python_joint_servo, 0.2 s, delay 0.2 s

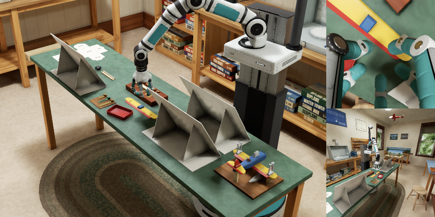R joints 41 58 84 -3 41 -110, 486 -397 127, -6 0 -100, 32 95 -1, 43, tips 0 -30 147, 28 -9 147, 17 24 147, -17 24 146, -28 -9 147. Torso joints 868. Base. Camera 1987 1210 1395, -61 -59 -53, -70 72 0
arm.servo_j([0.724, 1.019, 1.461, -0.061, 0.712, -1.920])
arm.gripper.move(0.043)
arm.move_thumb(0.000, -0.030, 0.147)
arm.move_index(0.028, -0.009, 0.147)
arm.move_middle(0.017, 0.024, 0.147)
arm.move_ring(-0.017, 0.024, 0.146)
arm.move_little(-0.028, -0.009, 0.147)
torso.move(0.868)
base.move(0.000, 0.000, 0.000)

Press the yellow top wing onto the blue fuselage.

arm.servo_j([0.768, 1.176, 1.267, -0.057, 0.749, -2.174])
arm.gripper.move(0.044)
arm.move_index(0.029, -0.009, 0.147)
arm.move_little(-0.029, -0.010, 0.147)
